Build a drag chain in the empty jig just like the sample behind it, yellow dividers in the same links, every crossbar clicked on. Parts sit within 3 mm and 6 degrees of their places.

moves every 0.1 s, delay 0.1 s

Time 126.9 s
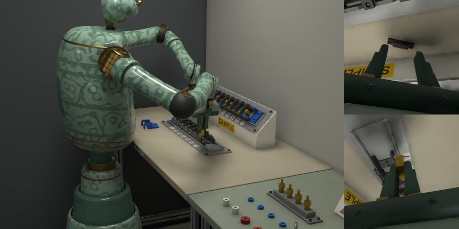C516 R533664747490597523407499463011e514614666 L539668819526597499504500600045e488578870

R512504523501497499500
R506503510
hold
hold
hold
R499504499 L505502500
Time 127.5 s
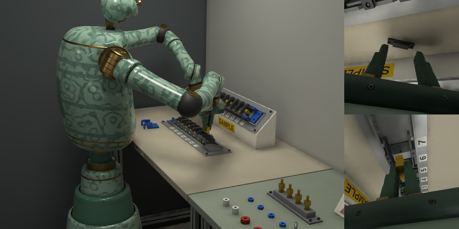C516 R536665753490597524408500461011e516615673 L539668819526597499504500600045e488578870

R499509499 L509506499500499500500
R500512499 L509511499
R500513500 L506514499
R500514500 L504517500500500500500
R499514500 L504519500
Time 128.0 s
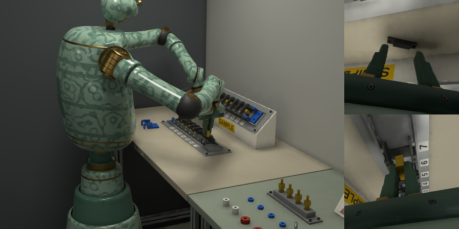C516 R536670753490597524408500461011e515618673 L543673819526597499503500600045e490583868

R499512500 L504515500
R500508500 L502509500
R500506500 L501505500
R499505500 L500502500500500500460
R499504500 L500502500500500500460
